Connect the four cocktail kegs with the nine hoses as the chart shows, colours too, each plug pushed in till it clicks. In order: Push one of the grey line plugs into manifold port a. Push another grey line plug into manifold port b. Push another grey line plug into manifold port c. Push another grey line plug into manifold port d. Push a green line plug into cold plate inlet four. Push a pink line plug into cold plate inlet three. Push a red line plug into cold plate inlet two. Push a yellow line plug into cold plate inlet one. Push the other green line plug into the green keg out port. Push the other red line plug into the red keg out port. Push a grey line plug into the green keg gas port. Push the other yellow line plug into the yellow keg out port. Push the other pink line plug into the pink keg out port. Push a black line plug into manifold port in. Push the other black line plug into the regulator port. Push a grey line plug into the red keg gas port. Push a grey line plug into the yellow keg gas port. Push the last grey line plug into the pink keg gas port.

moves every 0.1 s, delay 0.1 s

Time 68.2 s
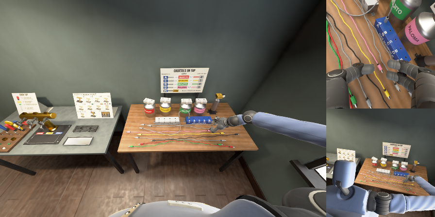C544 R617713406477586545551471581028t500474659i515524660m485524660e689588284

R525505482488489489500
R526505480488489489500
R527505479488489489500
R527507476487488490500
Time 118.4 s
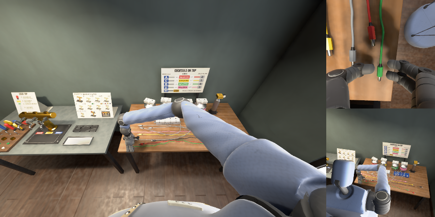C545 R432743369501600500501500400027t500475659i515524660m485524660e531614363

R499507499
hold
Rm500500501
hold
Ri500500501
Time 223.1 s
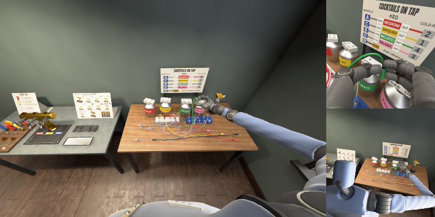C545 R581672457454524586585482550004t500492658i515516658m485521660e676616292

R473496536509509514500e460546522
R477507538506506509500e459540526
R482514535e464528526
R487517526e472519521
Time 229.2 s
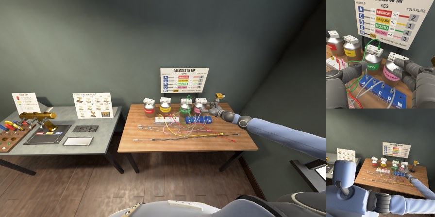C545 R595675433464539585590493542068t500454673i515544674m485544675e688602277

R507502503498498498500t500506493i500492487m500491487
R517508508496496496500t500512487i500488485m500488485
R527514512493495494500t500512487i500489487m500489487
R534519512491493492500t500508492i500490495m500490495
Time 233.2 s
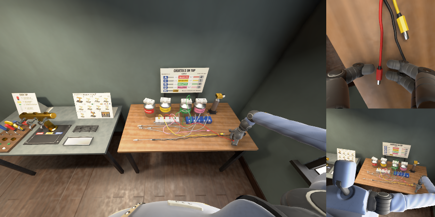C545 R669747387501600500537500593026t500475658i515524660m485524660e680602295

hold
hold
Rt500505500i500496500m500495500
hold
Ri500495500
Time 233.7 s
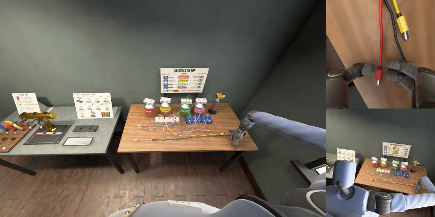C545 R669747387500600500537500593026t500475658i515523660m485524660e680603295

Rt500503500i500496500m500495500
Ri500496500m500495500
Rt500503500i500496500
Rt500503500i500496500m500495500
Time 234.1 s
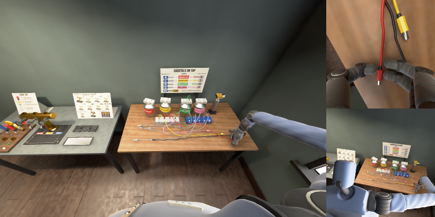C545 R669747387500600500537500593015t500480658i515518660m485517660e680603295

Rt500498500i500496500m500501500
Ri500496500
Ri500496500
Ri500496501
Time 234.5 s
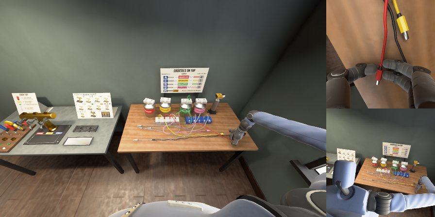C545 R669747387500600500537500593011t500481658i515514660m485515660e680603295

Rt500500501i500496501
Ri500496501
Ri500495500
Ri500495500
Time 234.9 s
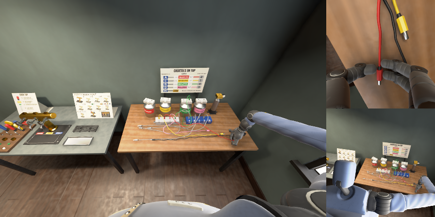C545 R669747387500600500537500593011t500479658i515509660m485517660e680603295

Ri500495500
Rt500505499i500498499m500498500
Rt500511495i500494496m500492497
Rt500517491i500490493m500487494
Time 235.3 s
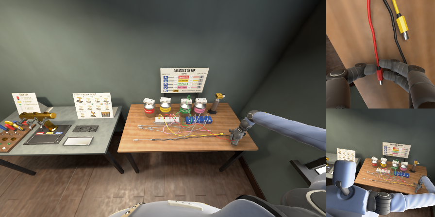C545 R669747387500600500537500593009t500479659i515505660m485517660e680603295

Rt500517490i500488492m500486493
R499496498t500516491
R499490498i500489493m500485493
R499483499t500512494i500491495m500487494
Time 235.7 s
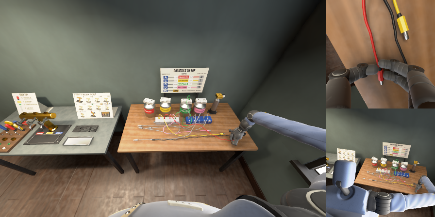C545 R669747387500600500537500593004t500484657i515504659m485517660e681602295

R499478500t500511495i500492496m500488495
R499481500
R499489499t500509495i500493496m500490495
Rt500507497i500495498m500492497
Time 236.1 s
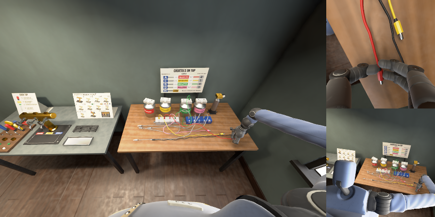C545 R669741387501600500537500593003t500485658i515504659m485516660e683599293

hold
hold
Ri500494496
hold
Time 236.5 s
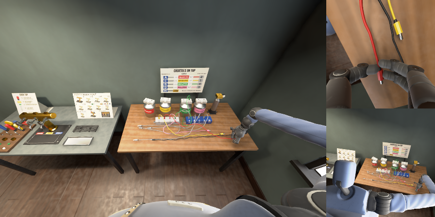C545 R669740387500600500537500593003t500484658i515504660m485516661e683599293

R499498499
hold
hold
R497483499502501501500
R494468500504501502500
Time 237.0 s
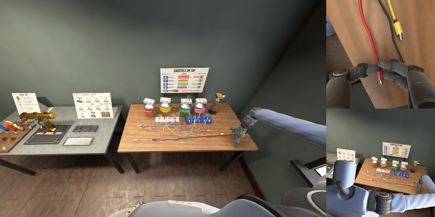C545 R669740387500600500537500593003t500484658i515504660m485516661e683599293

R483461502506502502500t500509495i500493496m500491495
R467463506507503504500t500510495i500492496m500489495
R457468508507503505500t500508496i500494497m500491496
R452475510508503505500t500510495i500493496m500490495e503494496
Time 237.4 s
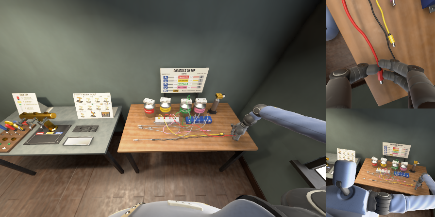C544 R661725389497600508540494591003t500484658i515504660m485516661e687591286

R450480511508503506500t500511494i500491495m500489494e502496497
R450481511508503507500t500513492i500490494m500487493e501499498
R450482510509504508500t500515491i500489493m500486492e501500497
R449482510509504508500t500516491i500488493m500485492
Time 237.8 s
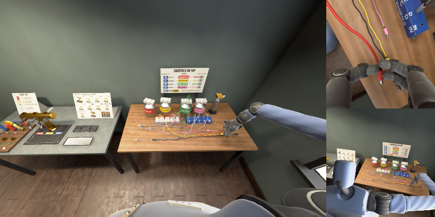C545 R640716394490597520545487588002t500484658i515503660m485515661e689589284

R449481509509504508500t500517490i500487492m500484492
R449482510509504509500
R449482510509503510500m500484491
R449482509509503510500
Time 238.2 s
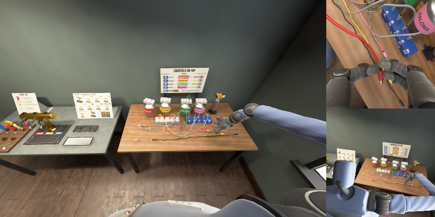C544 R618708399481592533553481583002t500485659i515503660m485515661e689590283

R449482509509504510500
R449482509509504510500
R448482509509504511500t500517489m500485492e496510503
R448482510509504511500e495512504
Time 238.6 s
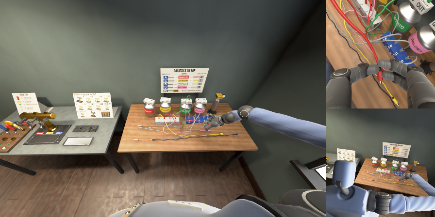C544 R596701404470584545560479577001t500485659i515503660m485514660e688594284

R449482510509504511500e494515504
R448483509509504511500e493517505
R450483509509504511500e491521505
R449483509509504511500e488525506
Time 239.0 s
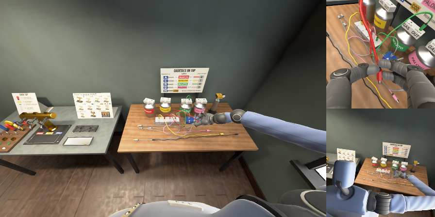C544 R574693409461572557568481571001t500485659i515503660m485513660e685600287

R449483511509505511500e486528508
R448483512509505511500
R449484513509505510500
R449484513509506510500
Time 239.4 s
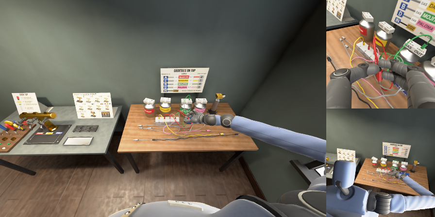C544 R551686414455558568576484564001t500485659i515503660m485513660e679612291

R449485514508506511500e472539512
R450485515508506511500e469538513
R450485517508506511500e465541514
R450486518508506510500e460543514
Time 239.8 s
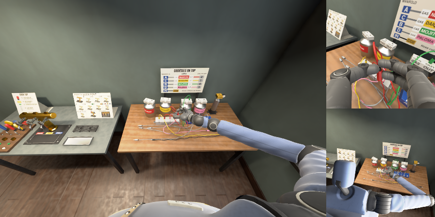C545 R530679421453543577583490555001t500485659i515503660m485513660e666629297

R450486520508506510500e456542515
R451486522508506510500e452540515
R451488524507506511500e449539516
R452490526507506511500e446535517
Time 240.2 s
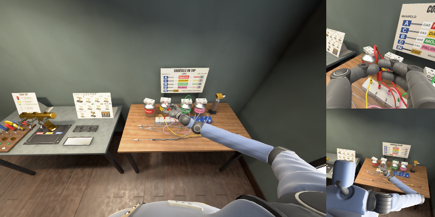C545 R509672430455528585588498548001t500485659i515503660m485513660e648646304

R454491529507505510500
R456492532506505509500
R460495536505504507500e446519521
R464499540504503505500e451510525
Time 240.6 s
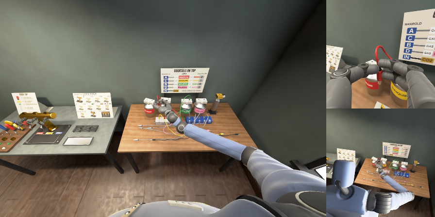C545 R492668441457515589591508542001t500485659i515503660m485513660e624660312

R470502545e456502526
R474505546e460497526
R478509544500500500500e464495525
R482512539e467495522
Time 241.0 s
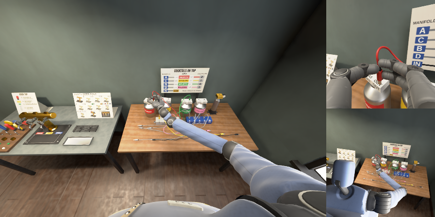C545 R477669462460509591591512539001t500485659i515503661m485513660e605662323

R487515529e473497515
R491516518e480499508
R496512507e489500504
hold
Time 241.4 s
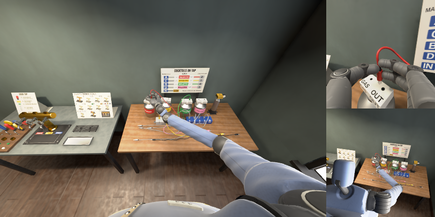C545 R471676475460509591591512539001t500485659i515504661m485513660e593661329

Rt500516490m500487493
R499499499t500513493i500490494m500489495
Rt500509495i500492495m500492497
Ri500493496
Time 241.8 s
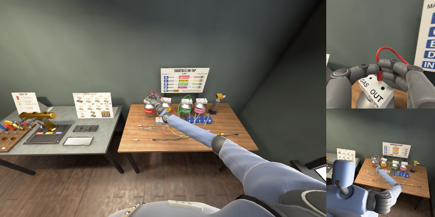C545 R471677476460509591591512539001t500485659i515504661m485513660e592661329

Rt500509495
hold
hold
R501502500499500496500
R503505501498499493500
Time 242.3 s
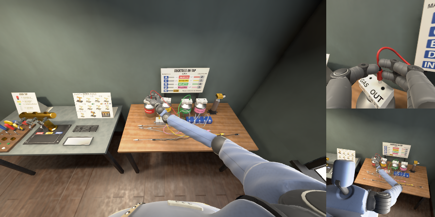C545 R470677476460509591591512539002t500485659i515504662m485513660e592661329

R502503501498499495500t500510494i500491494
Rt500509495i500492495
hold
hold
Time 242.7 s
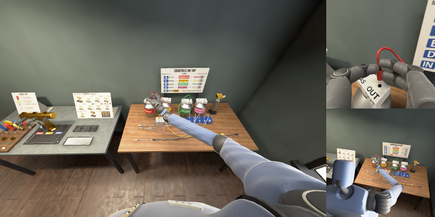C545 R471679477460514591592507539002t500485659i515504662m485513660e594659330

hold
R500501498
R500503498501500501500
R499504498
R499504498
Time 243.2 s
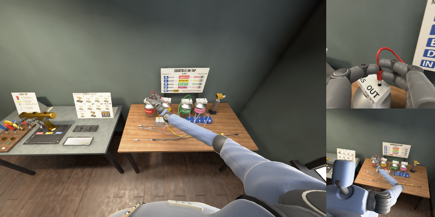C545 R472680476460513591592507540002t500485659i515505662m485513660e594660330

R499505499
R499505499
R499506499
R499507499e497500502
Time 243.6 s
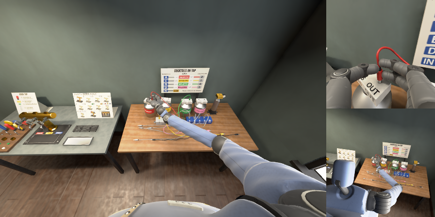C545 R472682476460513591592508540002t500485659i515505662m485513660e593661329

R499508499t500511494i500490494m500491496e497500502
R499509499t500512493i500489493m500489495e496501500
R499510499t500514492i500488492m500488494e496502499
R500512499t500515490i500487490m500487493e496502499
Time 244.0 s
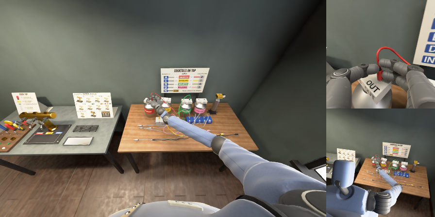C545 R471684477460512591592508540002t500485659i515504662m485514660e592661329

R500511499t500517489i500486489m500485492
R500507498i500485489
R500503498
R500500498
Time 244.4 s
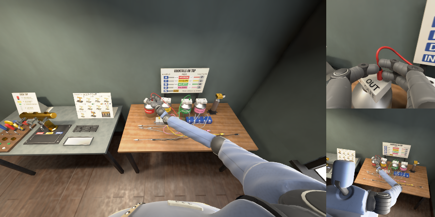C544 R471686477460512591592508540001t500485659i515504661m485514660e591661330

R499499498
hold
hold
R500499497t500514492i500490493m500488495
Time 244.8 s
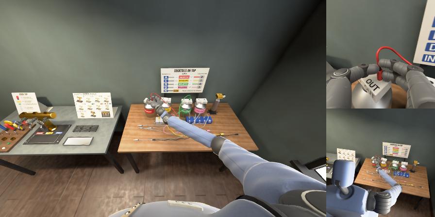C545 R471686476460513591592508539001t500485659i515504661m485513660e592661329

Rt500499504i500508504m500503505
Rt500480512i500530512m500519510
R501499496t500471513i500531511m500526511
R503497490t500469510i500535509m500528509
R508493481t500484503i500519503m500518505e516502493
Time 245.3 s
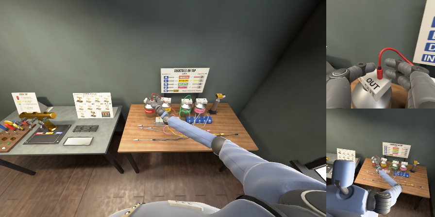C545 R472686476460513591592508539034t500470669i515525671m485527669e593661328

R516489473t500495501m500508503e528501488
R525487469499500499500e535500484
R531486467496500498500e542495483
R535486466493500497500e547490484
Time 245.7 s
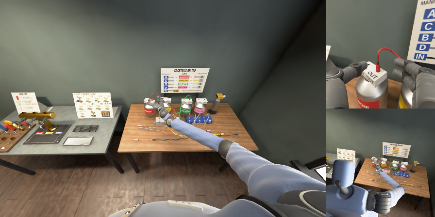C545 R479682465460514591592507539067t500454673i515544674m485544675e604662322

R531486463490500496500e546487486
R524487458489500495500e541487487
R516486455489500495500e534488488
R511486454489500495500e528489489
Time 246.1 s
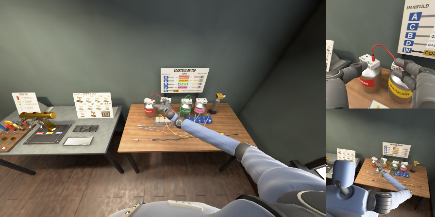C545 R491678452461526588592508538067t500455673i515544674m485544675e623657316

R507488459491500496500e522491491
R505491466493500497500e516494493
R502495480496499498500
hold
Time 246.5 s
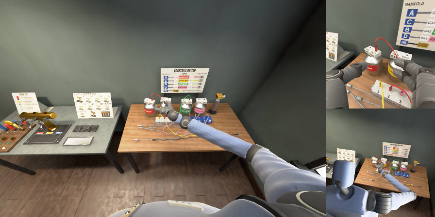C545 R497673434464540584593507537067t500455673i515544674m485544675e633654312

R498499499
hold
hold
hold
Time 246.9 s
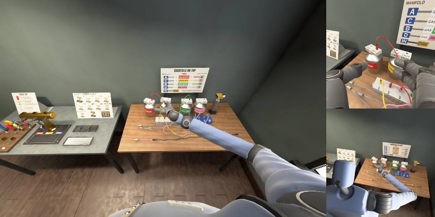C545 R497673430464543583593507537067t500455673i515544674m485544675e634654311

hold
R499499499
hold
R498500499
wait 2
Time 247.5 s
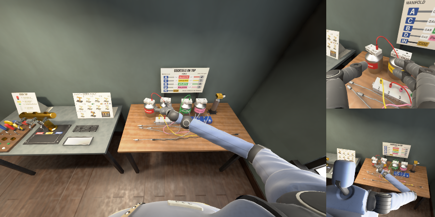C545 R497673430463543583593507537067t500455673i515544674m485544675e633654311

hold
R493502490502496492500t500505493i500491487m500492487
R487506481505492483500t500511487i500488486m500488485
R484508477507488477500t500511486i500489487m500489487e502487513
R482508476507486474500t500508491i500490495m500490495e502484517
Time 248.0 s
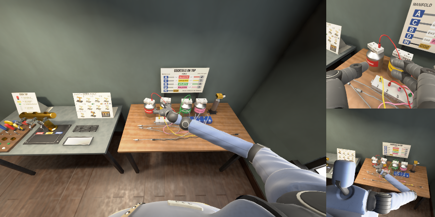C545 R494675426464544582590494543054t500460667i515536665m485536665e633653313

R483508478507486473500i500491499m500491499e499485518
R483510479506485474500t500502500i500495500m500495500e497486518
R483509481506484474500t500504501i500496500m500496500e497485519
R483509482506484474500t500506501e495485520
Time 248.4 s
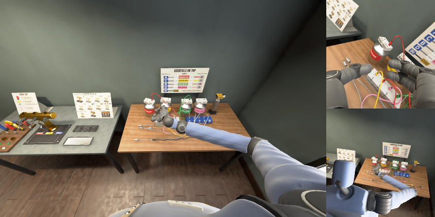C545 R488679417465549580569456558035t500468658i515526660m485526660e633646321

R483510483505484474500t500500499i500497499m500497499e493485520
R483510484504483474500t500502497i500495498m500495498e491486520
R483510486504482474500t500501499i500499499m500499499e489488519
R484511487504482474500t500506499i500497499m500497499e487490518
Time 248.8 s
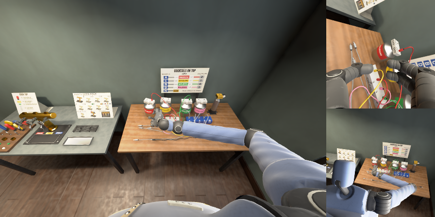C545 R481684411466555577536432564030t500471658i515524660m485524660e629640330

R484510488503481475500t500502501i500503501m500503501e484492517
R484510489502481476500t500501501m500502501e482496515
R484511490502481476500e479499514
R483512491502480476500i500501501e475499515
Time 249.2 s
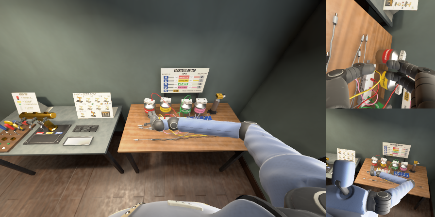C545 R474689405468563571484423561026t500475658i515523659m485523659e623634339

R484511492501479476500e473499515
R485511492501479477500e471498515
R484511492500479477500e469496518
R484511494500478477500
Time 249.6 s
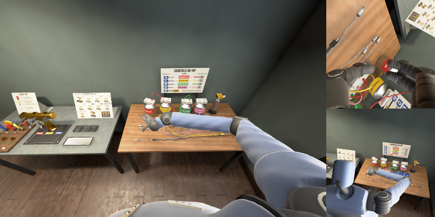C545 R468695401470571564441434546027t500474658i515524660m485524660e612633346

R484511494500478478500
R484511493499477479500
R484510492498477479500e466484521
R485509493498477480500e466481521
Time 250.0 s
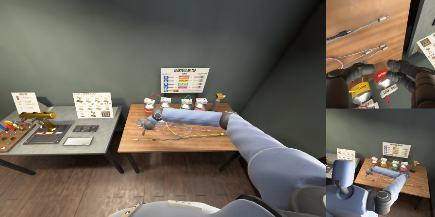C545 R462701398474579556411458518027t500474658i515524660m485524660e599628354

R485510493498476481500e467481519
R484511493497475481500e468481518
R484510493497474482500
R484510492496474483500
